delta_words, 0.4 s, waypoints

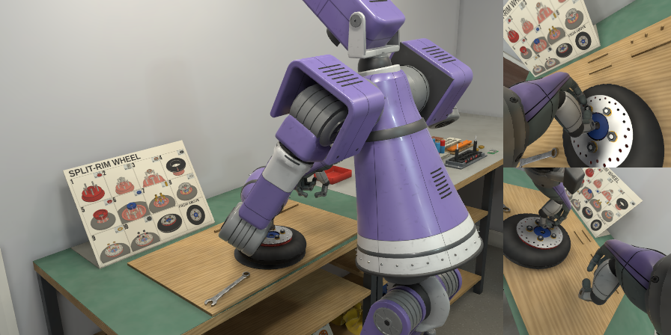R 156 588 1476, 1 100 0, -96 1 27, 9, tips 17 30 106, 18 64 108, 6 43 74, -10 40 66. L -4 642 1363, 13 99 -6, 88 -14 -45, 6, tips 17 -32 106, 18 -63 108, 6 -43 74, -10 -40 66. Base. Camera 709, -1 31 95, 100 5 0

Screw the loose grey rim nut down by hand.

R right 0 open 1t500501500i500500500m500500500r500500499 L down 1 tipaway 1 cw 12 tipright 1 close 6t500500500i501508500m500500500r500500500 B500500500
